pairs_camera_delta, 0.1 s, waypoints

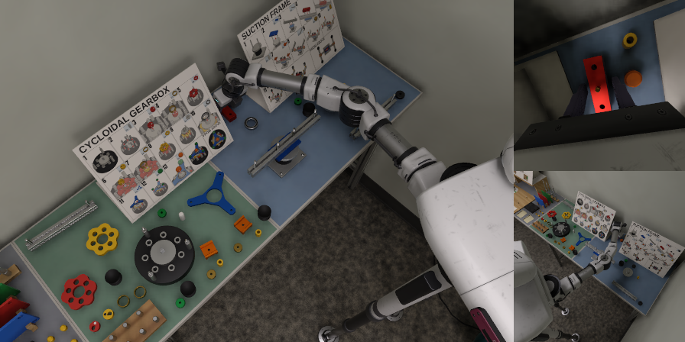R -111 -219 1460, -25 33 91, 74 -54 40, 46. Base. Camera 1227, 1 -45 -89

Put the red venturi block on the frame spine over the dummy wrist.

position x=-1 y=+1 z=+0 rotation rx=-0.1 ry=-0.1 rz=+0.0 grip=-40
